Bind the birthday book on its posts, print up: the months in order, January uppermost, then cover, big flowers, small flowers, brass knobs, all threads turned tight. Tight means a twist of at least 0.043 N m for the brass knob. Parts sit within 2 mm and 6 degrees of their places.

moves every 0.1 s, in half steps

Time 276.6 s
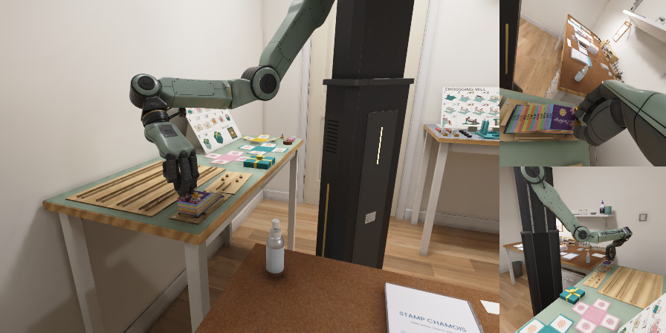C517 R456565419499600499567500425016t519539648i531574650m508574649r487548580e505503479

R501508497500438500500
R499508498500448500500
R500504500502470499500
hold
hold
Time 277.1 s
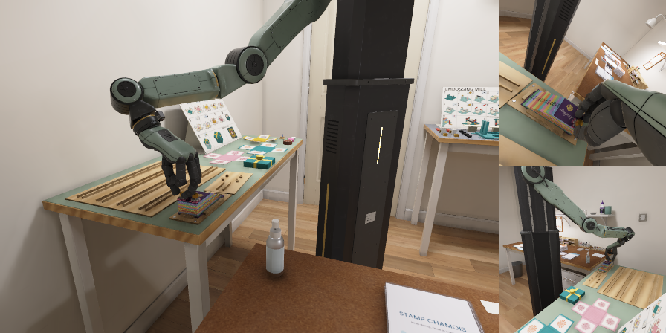C517 R456567419500600500592500461016t519539648i531574650m508574649r487548580e497492470

R498498501500504500500
R498500501500508500500t500503500i500496500m501497500
R498500501498510501500t500504500i500495500m501496500
R500500500500516500500t500504500i500495500
R501500502500536500500t500504500m500496500
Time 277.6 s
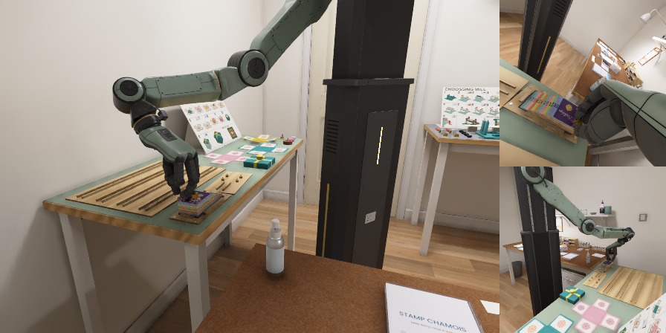C517 R455567419500600500588500453009t519542649i531570650m509570649r487548580e498494472

R500500500500556500500t500501501i499500500m500496501
R501500502500564500500t500499500m500496501
R501500502498566501500t501503499i499497499m500500499
R501502502498568501500t501507497i500494498m499499498r500501498
R501502502500568500500t501511496i499493498m499498497r500500496
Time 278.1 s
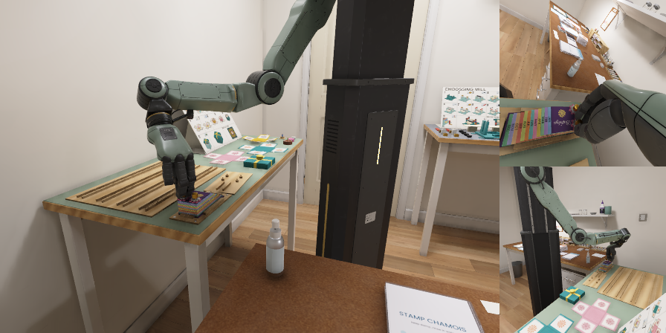C517 R456567419500600500547500412006t519543649i531569650m508568649r487548579e512509484

R501500502500566500500m499497498
R503500501498566501500t502509498r500500496
R502500499498566501500r500500497
R502500499498566501500t503508498r500500497
R502502499501566502500m500499500r500501497
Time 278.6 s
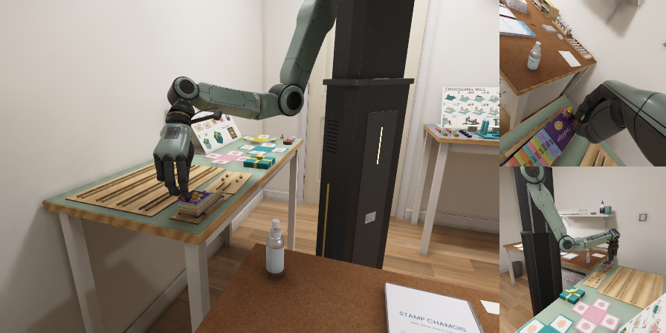C517 R456567420500600500485500401004t518544648i531568650m507566648r487548573e530518493

R502502499501564502500
R502502499498562501500r500501497
R502502499498562501500
R502502499500560500500r500501497
R501502497500558500500
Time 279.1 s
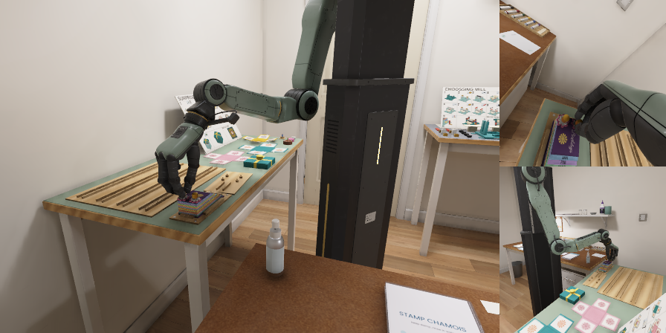C517 R456567420500600499431499428004t518544648i531569650m507566648r487550569e542522496

R501502497500556500500
R501502497502556499500t503509497i499494498r500501499
R501502497503558501500
R501502497501560502500
R501502497500560500500
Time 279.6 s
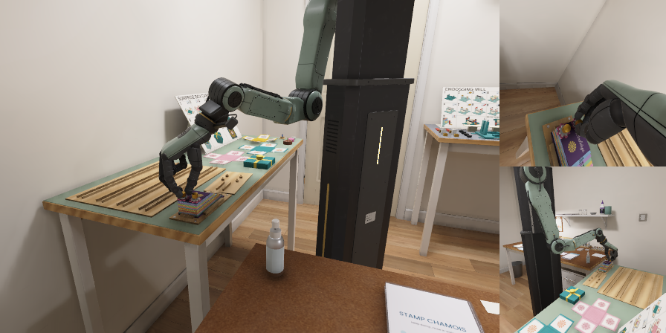C517 R456567419499600499403499475004t518544648i531568650m507566648r487551567e544522493

R501502497502562499500
R499500498502564499500
R498500497502566499500
R498502497502568499500
R499502498502568499500
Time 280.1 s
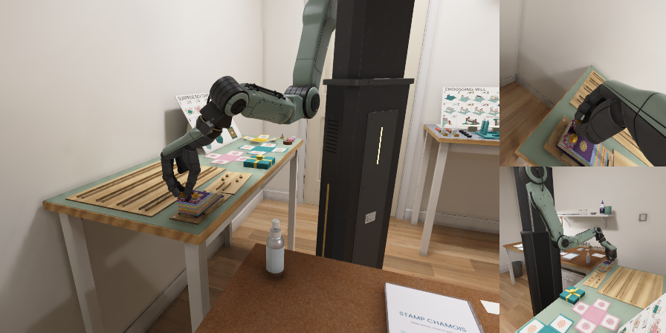C517 R456567419499600499407499536003t517544648i531568650m507566648r487551567e539518481

R499500498502566499500
R499502498501566497500
R499502498502568496500
R499502498502568496500t506509498m500497499
R500502500501562497500
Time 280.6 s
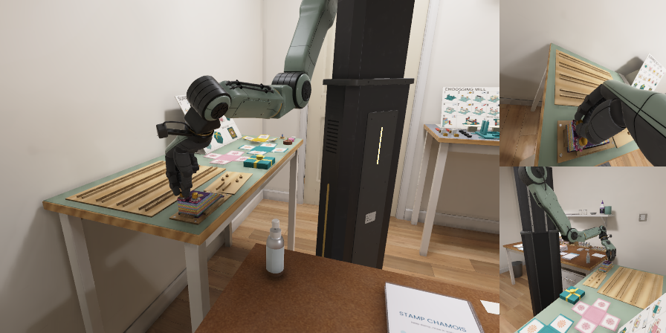C517 R456567419499600499441500581003t516545647i531566649m508568649r487551567e528508465

R501500502501538497500
hold
R501502502m500494498
Rt504504499i499499499m500496498
Rt503503500i500499500m500497499r500500501
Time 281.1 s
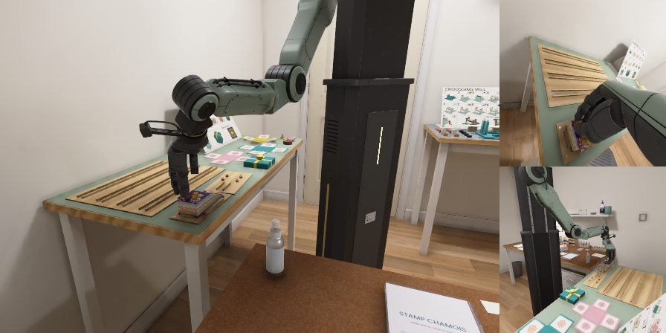C517 R456567418499600499462500592003t518545648i530566649m508569650r487551567e524504461

R501504502t501501500m500499500
R501506502502496499500t500501500i501500500m500501500r500500499
R501506502502488499500t500500499i500501500r500500499
R501504502501480497500i500502500m500501500
R501500502501462497500t501499500m500501500
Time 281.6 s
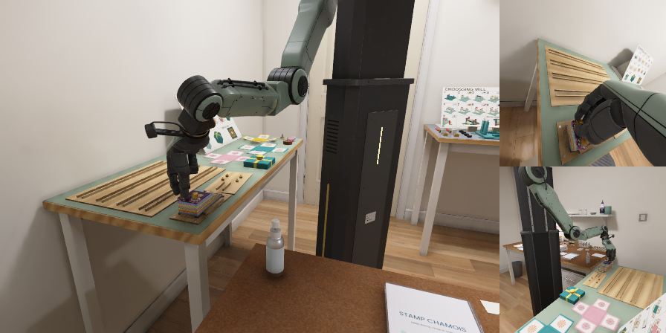C517 R456567418499600499451500587006t518544648i531567649m508570650r487551567e526506462

R502496503502442499500t501497500i500504500m500504500
R504492502502432499500
R504490502500430500500t500498500
R501494502500432500500i500502500m500501500r500498505
R501500502500432500500t501499500i500502500m500499500r500499506
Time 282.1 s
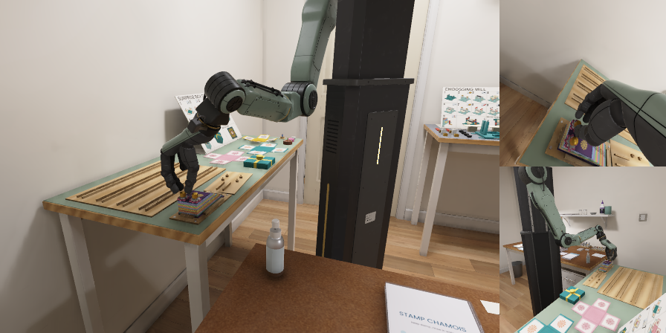C517 R456565419500600500408500540013t518541648i531571649m508574650r487550570e537516477

R499500503500432500500t501498500m500499500r500499506
R501500504500432500500r500499507
R501500502500434500500t500499501i500501501r500499506
R501502502498436501500r500499505
R499502503498438501500
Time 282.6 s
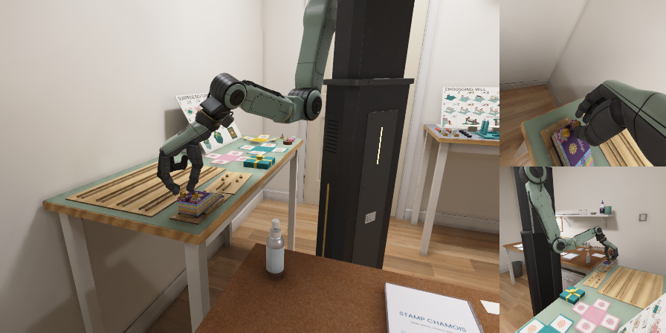C517 R456565419499600500401500484015t519539649i531573650m508573650r487549579e543522491

R499502503499440498500
R498500501499440498500
R498500501500442500500
R501502502500442500500
R501502502499442498500
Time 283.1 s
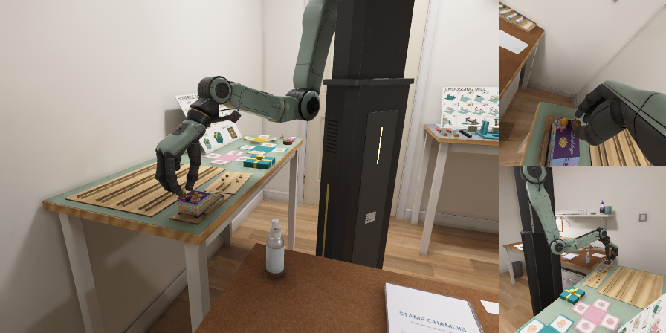C517 R456565420499600500430500428015t519539649i531573650m508573650r487548579e542522495

R498500501499442498500
R497504499500438500500
R498510501500436500500
R498510501499434498500
R498510501499436498500
